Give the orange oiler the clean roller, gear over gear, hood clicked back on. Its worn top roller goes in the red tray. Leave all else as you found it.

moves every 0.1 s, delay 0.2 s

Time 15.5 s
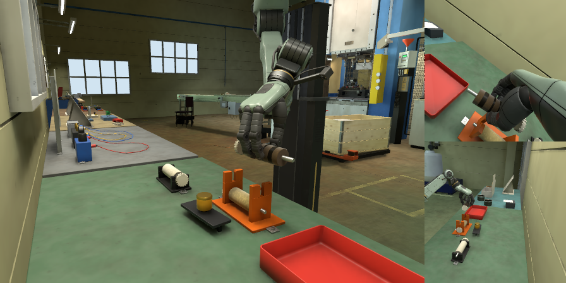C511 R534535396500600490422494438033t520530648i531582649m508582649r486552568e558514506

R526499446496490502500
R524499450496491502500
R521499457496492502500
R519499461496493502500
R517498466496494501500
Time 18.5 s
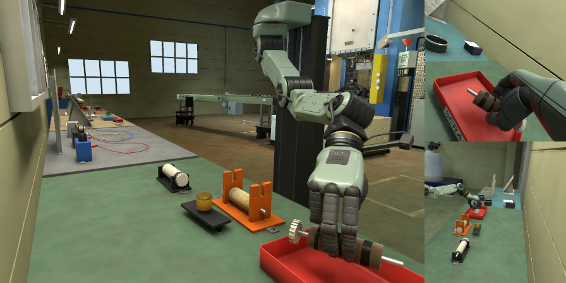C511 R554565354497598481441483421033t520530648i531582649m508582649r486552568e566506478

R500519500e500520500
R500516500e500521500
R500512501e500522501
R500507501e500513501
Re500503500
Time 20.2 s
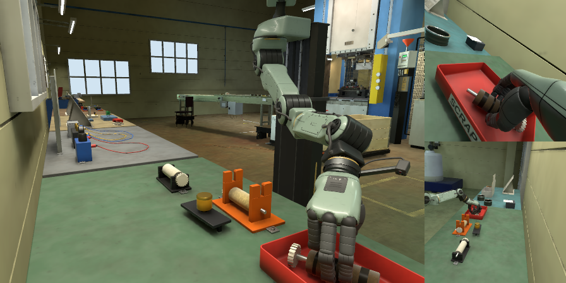C511 R554575354497598481441483421038t519527648i531585650m508585650r486552568e566518478

Rt500496500i500501500r500499506
Rr500499506
Ri500498500r500498505
Rr500498504
Rt500499501
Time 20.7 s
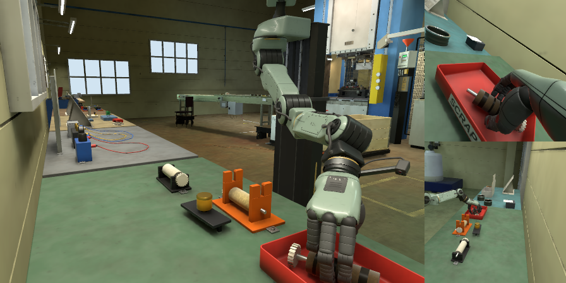C511 R554575354497598481441483421048t519522648i531590650m508590650r487550577e566518478

hold
R500499500
R500497500e500496500
R500492500t501500500e500491500
R500486500t500501500e500487500
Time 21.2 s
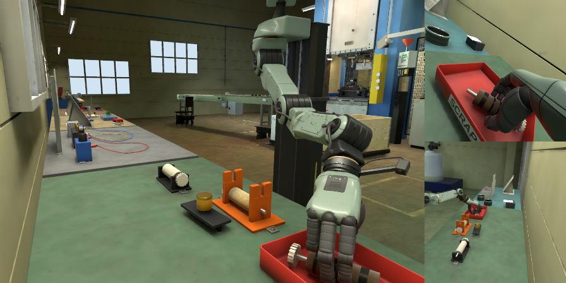C511 R554575354497598481441483421049t519522649i531589650m508590650r487548580e566517478

R500482501e500483500
R500479500e500479500
R500476500e500479500
R500474500e500480500
R500476501e500480500
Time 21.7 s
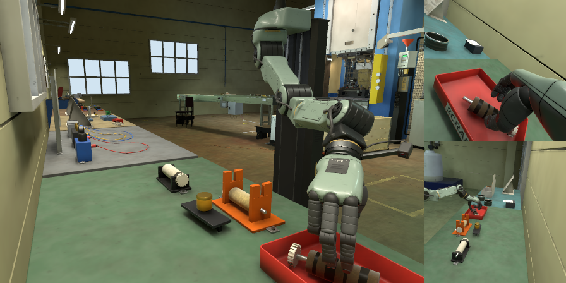C511 R554562354497598481441483421048t520522649i531589650m508590650r487548580e566508478

R500478501e500479500
R500479500e500478500
R500479500e500479499
R499479500e500480500
R500480500e500480500
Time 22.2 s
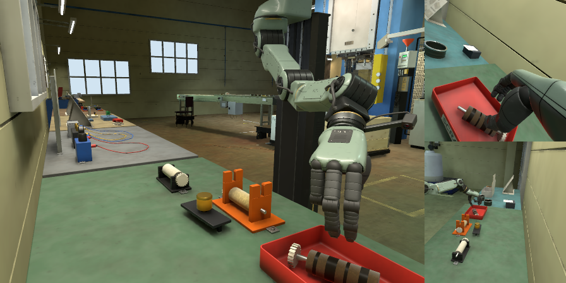C511 R554550354497598481441483421048t520522649i531589650m508590650r487548580e566496478

R500481500e500480500
R500481501e500480500
R500480501e500479500
R500477500e500478500
R500478500e500478500
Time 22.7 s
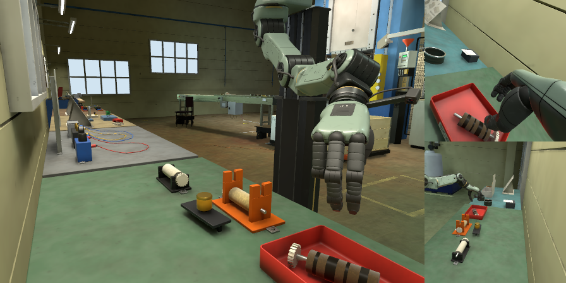C511 R554539354497598481441483421048t520522649i531589650m508590650r487548580e566485478

R500479500e500478500
R500480500e500479500
R500479500e500480500
R500479501e500480500
R500479501e500479500
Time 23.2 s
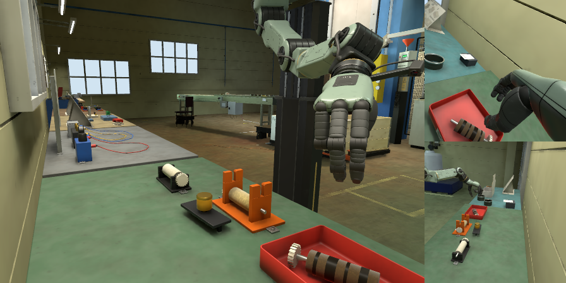C511 R554527354497598481441483421048t520522649i531589650m508590650r487548580e566473478

R500478500e500478500
R499479500e500479499
R499480500e500480500
R500481500e500480500
R500481500e501480500
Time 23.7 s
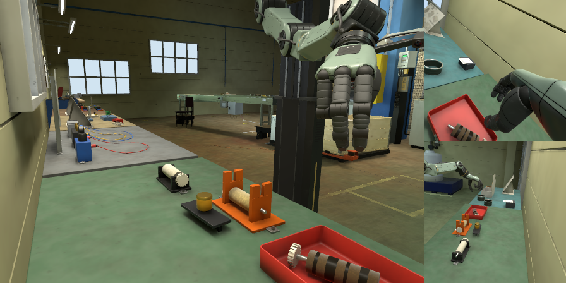C511 R553516354497598481441483421048t520522649i531589650m508590650r487548580e566462478

R500484501e500480500
R500488501e500482500
R500493500e500489499
hold
hold
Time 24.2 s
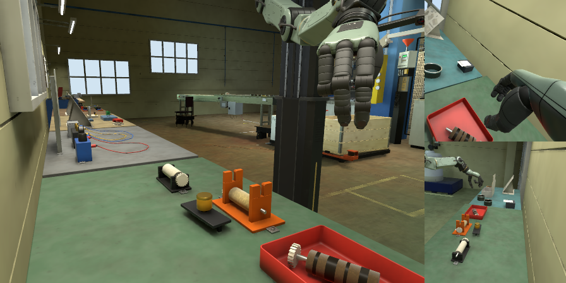C511 R554509354497598481441483421048t520522649i531589650m508590650r487548580e566452478

hold
hold
R500499502
R497502505500498500500t500497499i500504500m500503500
R494507509500495501500t500496499m500504500
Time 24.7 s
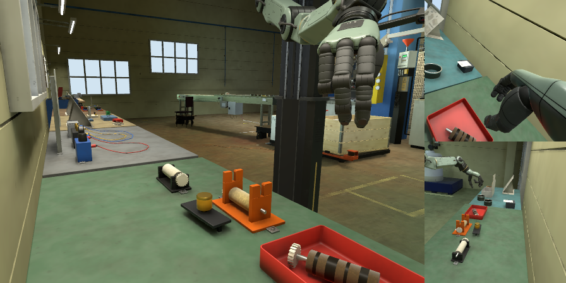C511 R554509355497598481441483421048t520522649i531589650m508590650r487548580e566453478

R489510514500492501500i500504500
R486511518499489500500t500498500
R484511522499487500500
R481510528499484500500
R479510532499481501500
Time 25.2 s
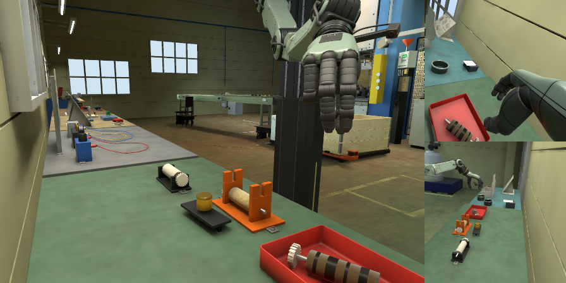C511 R548514363499598480455481413056t519518648i531594650m508594650r487548580e560470489

R477511534499479502500
R476511535499479504500
R475511535499478505500
R475512536501478506500
R474513538502478507500
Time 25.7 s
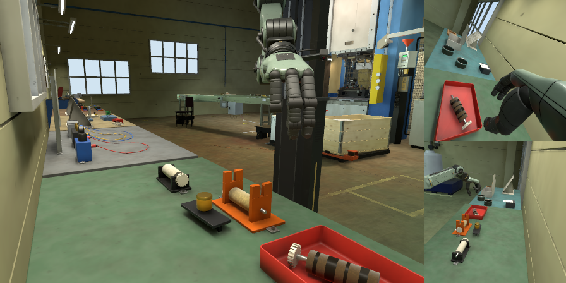C511 R535520381500597477494477403056t519518648i531594650m508594650r487548580e549487507

R473513540502477509500
R472514542503475511500
R470515545505474513500
R469516547507474514500
R468516548509473515500
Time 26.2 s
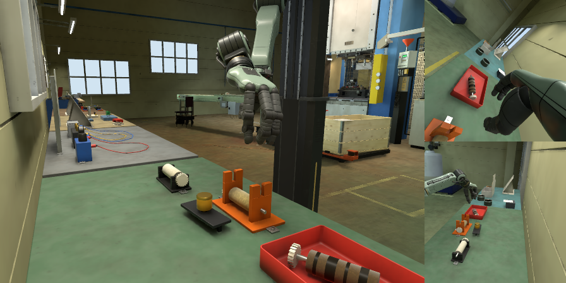C511 R518528407488597480546487412056t519518648i531594650m508594650r487548580e541494519

R468516548510473516500
R468515548511473516500
R469516548513474516500
R468517549514474516500
R468516549514474515500
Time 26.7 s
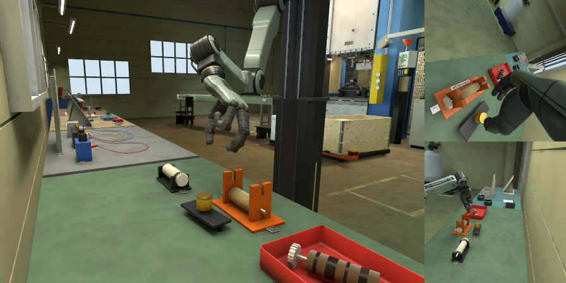C511 R500537434467593485582521447056t519518648i531594650m508594650r487548580e535495525

R468516549514473514500
R467516550514473512500
R467516550514473511500
R467516549513472509500
R468516548511472507500
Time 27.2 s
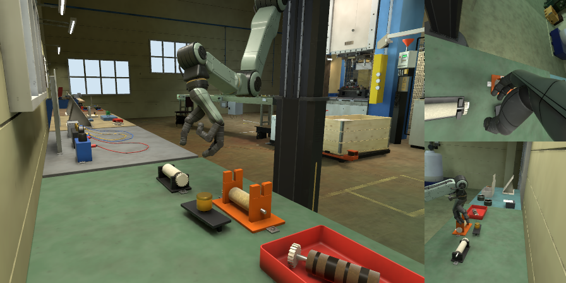C511 R483545458454587485589546496056t519518648i531594650m508594650r487548580e533497530

R472515542509476505500
R477515535507481503500
R483515525505486501500
R489515516503491501500
R494513507502496501500
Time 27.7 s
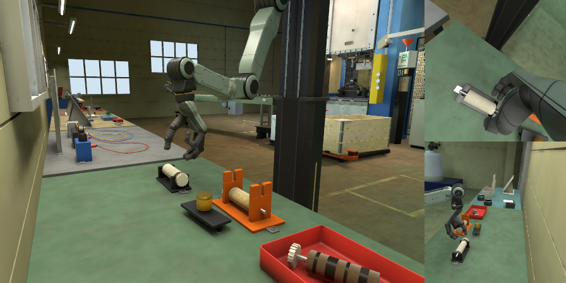C511 R469554479456587476577550539056t519518648i531594650m508594650r487548580e532500537

R498509502
R500504500
hold
hold
R501504500t500501500i500499500m500499500
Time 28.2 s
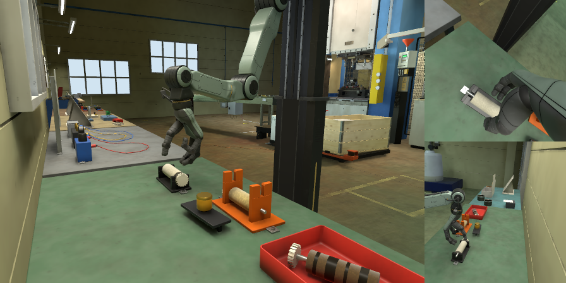C511 R468557480456587476576550542056t519518648i531594650m508594650r487548580e532500538

R501508499t500504500i500498500m500498500
R500514499t500501500i500499500m500499500
R499519499
R498522498
R496521498t500501500i500499500m500498500
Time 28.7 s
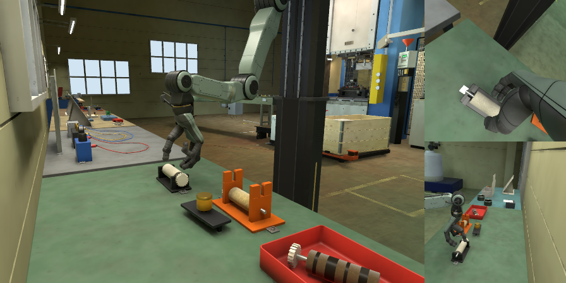C511 R468565480456587476576550542053t519520648i531592650m508592650r487548580e532500538

R496516498t500505500i500495500m500495500
R497509498t500508500i500492500m500492500
R499504499t500510500i500490500m500490500
Rt500509500i500494500m500495500
Rt500498500i500496500m500499500
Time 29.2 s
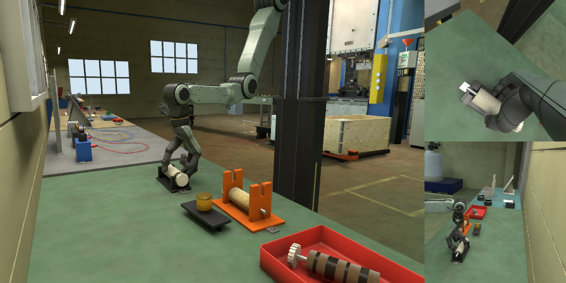C511 R467571479456587476576550542038t519527648i531585650m508584650r487548580e530499537

Rt501513497i499494498m500493497r500500499
Rt503529491i498486496m499485494r500500496
Rt505542484i498481494m499480492
R500498500r500500496
R500493500t505541485i498479494m499479492r500500497
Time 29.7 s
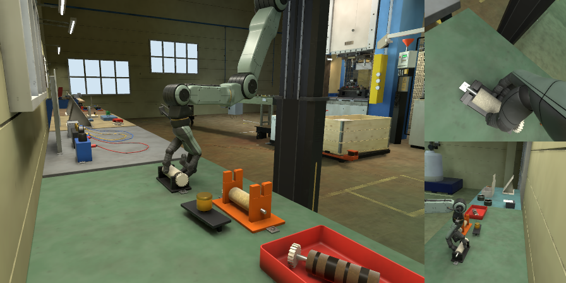C511 R466571479456587476576550542033t520530648i531582649m508582649r487548576e530499537

R501487501t504540485r500500497
R501480501r500501497
R500475500
R500473498500502500500r500501497
R503473496500505500500
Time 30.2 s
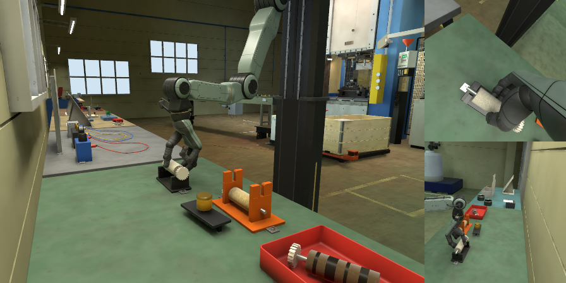C511 R467563479456586476576550542033t520530648i531582650m508582649r487549572e531499537

R507473493499510499500r500501497
R510474489498516499500
R514479485497523499500
R517484481496528498500r500502499
R519491479494530496500
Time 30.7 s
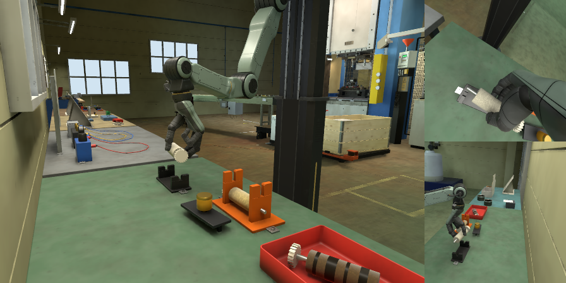C511 R472548473451586487585550514033t520530648i531582650m508582649r487550568e531498535

R519496478492531495500
R519499479491532493500
R519500479491532492500
R518500479490531492500
R518499480490531492500
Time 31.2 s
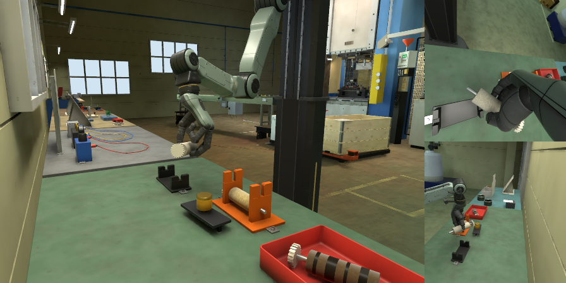C511 R483547462459591503581538455033t520530648i531582650m508582649r486552567e533499534

R518499480490531491500
R518499480489531490500
R518500480489531490500
R518500480490531491500
R518500481491532491500
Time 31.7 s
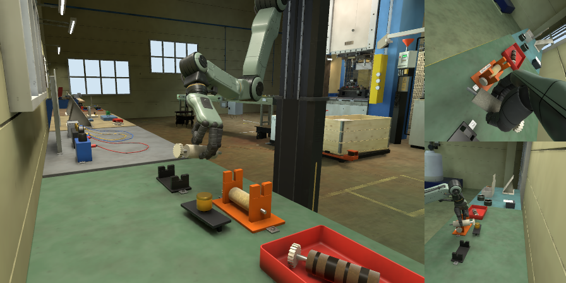C511 R494547451479598505544514411033t520530648i531582650m508582649r486552567e538502539

R518499481492532491500
R517499481493530492500
R517500482494529494500
R517501484496528495500
R516500484496527496500
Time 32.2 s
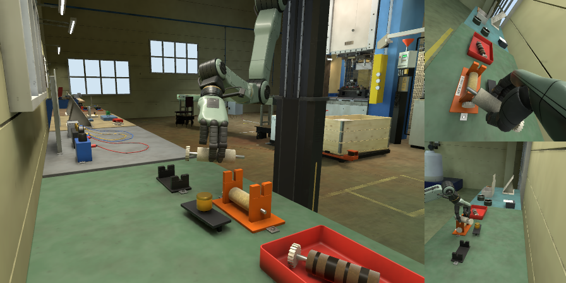C511 R505547440496600501488500401033t519530648i531582650m508582649r486552567e547505544

R515499484497526496500
R515500485498526497500
R515500485499525498500
R516499484500525499500
R516499483501527500500
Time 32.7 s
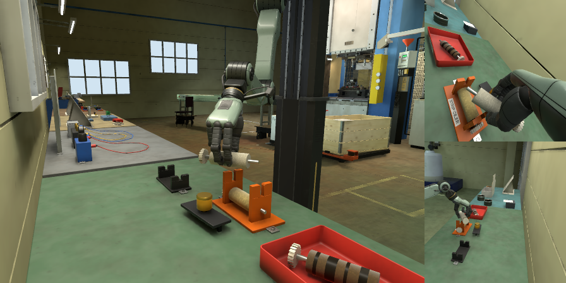C511 R512547432502600497446499416033t519530648i531582650m508582649r486552567e552505542

R516499484502526501500
R514499486502522501500
R511500489501517501500
R507501493501511501500
R503503497501505500500
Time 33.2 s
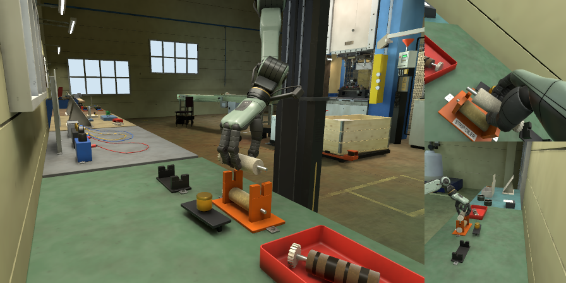C511 R521547424500600499414500449033t519530648i531582650m508582649r486552567e556501529

R501505499
R500505501
R500503501500500500500
hold
hold
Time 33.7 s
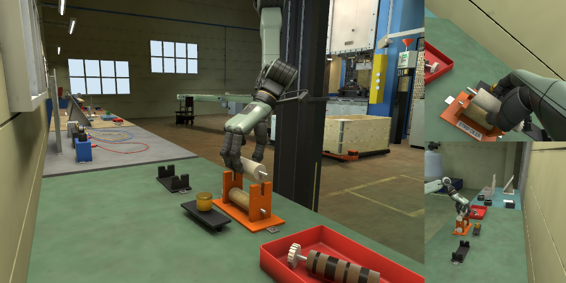C511 R521550424500600500412500452033t519530648i531582650m508582649r486552567e557500527

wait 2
R500501502
R499502503499501500500
R499503502
R500504500500500500500
R500505500
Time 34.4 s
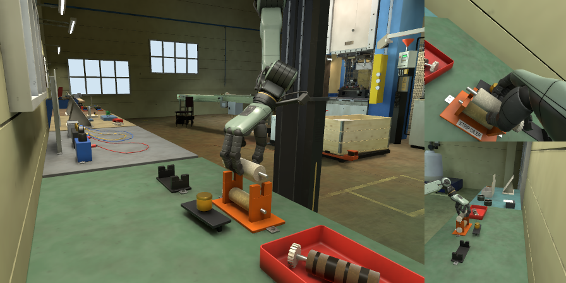C511 R521550424500600499412500453033t519530648i531582650m508582649r486552567e557501528

R500505500
R500505501
R500504501
R500504500
R500504500
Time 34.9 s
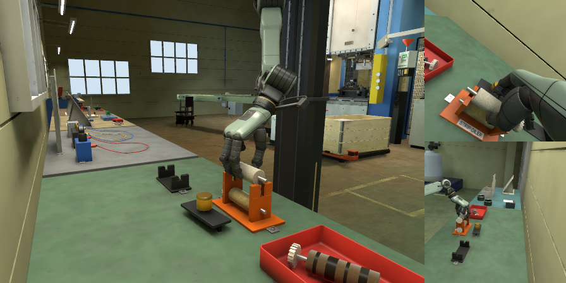C511 R521553424500600500412500452033t519530648i531582650m508582649r486552567e557501528

R500504500
R500505500
R500505500
R500504500
R500504501
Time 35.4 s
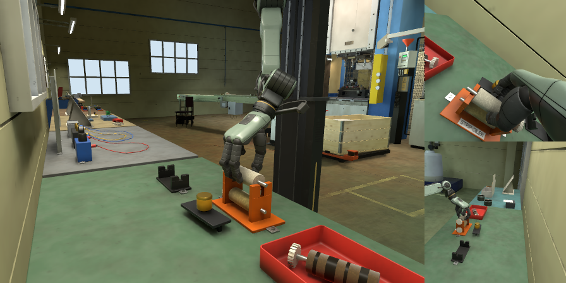C511 R521556424500600500412500452033t519530648i531582650m508582649r486552567e557501528

R500504501
R500505500
R500505500
R500504500
R500504500
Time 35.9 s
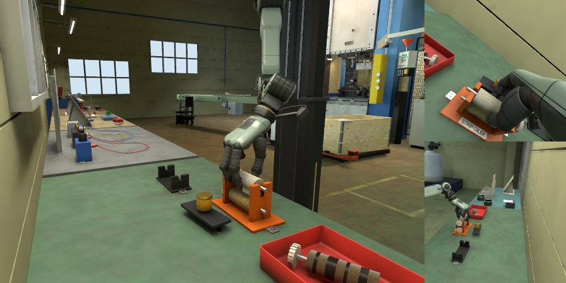C511 R521559424500600500412500452033t519530648i531582650m508582649r486552567e557501528

R500504500
R500504501
R500504501
R500504500
hold
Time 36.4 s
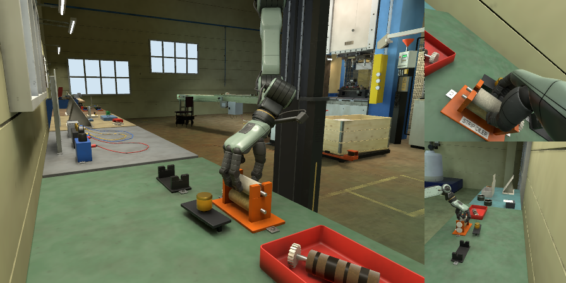C511 R521562424500600499412500452033t519530648i531582650m508582649r486552567e557501528

hold
Rt503534489i497483495m500484495
Rt501513497i499493498m500494498
Rt500499500i501500500m499500500
Ri501501500m499500500
Rm500501500
Rt500500499i500501500
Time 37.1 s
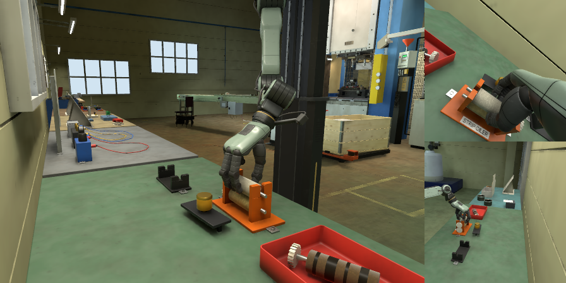C511 R521562424500600499412500452036t519527648i531583650m507583650r486552567e557501528

Rt500498500i500502500m500502500
Rt500494500i499507500m500506500r500499503
Rm500507500r500499506
R500500500t500497500i500503500m500503500r500499506
Ri500501500m500501500r500499506
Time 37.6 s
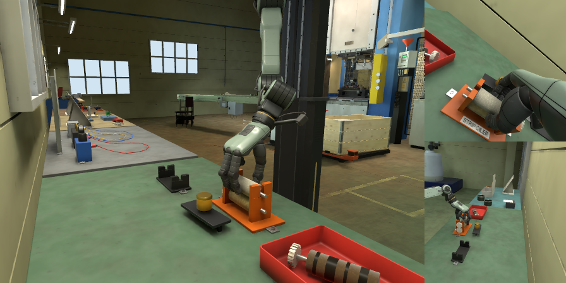C511 R521563424500600499412500452047t519523648i531589650m508589650r487551570e557501528

R500495500t500496500i500503500m500503500r500498505
R500488500i500505500m500505500r500498505
R500479500501500500500i500504500
R500472500
R497474499r500500501
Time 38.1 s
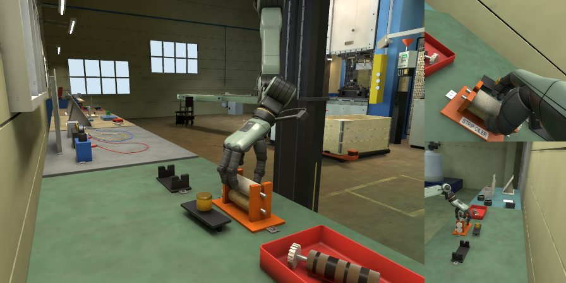C511 R521556424500600500412500452057t519518648i531594650m508594650r487549579e557501528

R493482497500499500500
R484491492500498500500
R474497488500497500500
R464500484500495500500
R459500481500494500500
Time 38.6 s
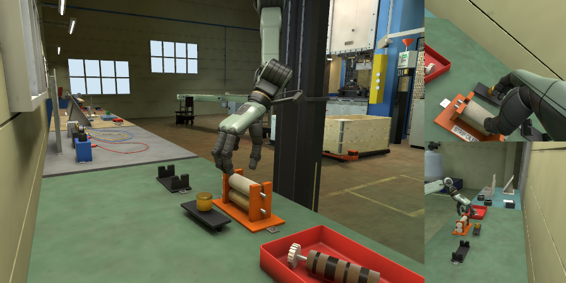C511 R514549421500600500414500450057t519518648i531595650m508595650r487549580e554499524

R462502482500495500500
R468506485499496501500
R479512491499498501500
R489517495499499500500
R496515498
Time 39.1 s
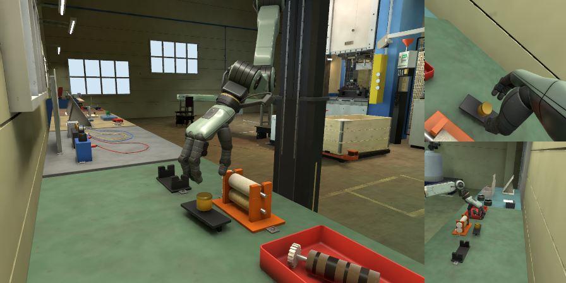C511 R495553412500600501418501443057t519518648i531595650m508595650r487549580e544492515

R499511500
R500506500
hold
hold
R501502501t500501501i500499500m500498500
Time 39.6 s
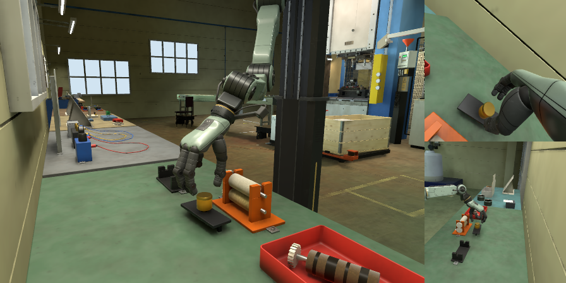C511 R495557412500600500418500442057t519518648i531595650m508595650r487549580e544492514

R500506501t501503500
R500512500t501512499i499494500m500494499r500500498
R500515500t500501500i500498500m500498500r500499500
R500517500t500508499i500495499m500495499r500500499
R500516500t500498500i500499500m500499500r500500501
R500512500t500503500i500496500m500496500
